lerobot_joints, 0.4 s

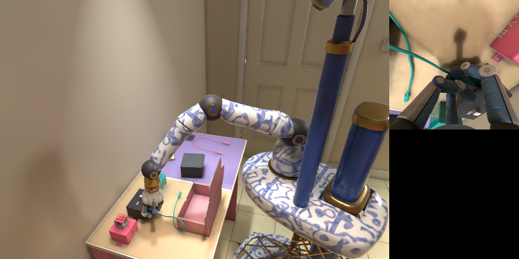R joints -42 63 15 76 -26 39 41, 429 444 27, 9 4 -100, 89 45 10, 15, tips 0 28 102, 9 -3 130, -8 -4 130. Torso joints 574. Base. Camera -244 846 892, 61 -61 -51, -73 -69 -4
{"j1.pos": -42.0, "j2.pos": 63.5, "j3.pos": 15.2, "j4.pos": 76.3, "j5.pos": -25.5, "j6.pos": 38.7, "j7.pos": 41.3, "grip.pos": 10, "thumb_x.pos": 0.0, "thumb_y.pos": 28.2, "thumb_z.pos": 101.8, "index_x.pos": 8.8, "index_y.pos": -3.4, "index_z.pos": 130.2, "middle_x.pos": -7.7, "middle_y.pos": -3.9, "middle_z.pos": 130.2, "t1.pos": 573.9, "forward.pos": 0.0, "left.pos": 0.0, "turn_left.pos": 0.0}

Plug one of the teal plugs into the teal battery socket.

{"j1.pos": -46.9, "j2.pos": 60.5, "j3.pos": 8.6, "j4.pos": 82.7, "j5.pos": -28.7, "j6.pos": 27.9, "j7.pos": 49.5, "grip.pos": 0, "thumb_x.pos": 0.0, "thumb_y.pos": 28.6, "thumb_z.pos": 102.4, "index_x.pos": -3.7, "index_y.pos": -1.1, "index_z.pos": 123.2, "middle_x.pos": 5.0, "middle_y.pos": -1.0, "middle_z.pos": 122.9, "t1.pos": 573.9, "forward.pos": 0.0, "left.pos": -0.1, "turn_left.pos": 0.0}
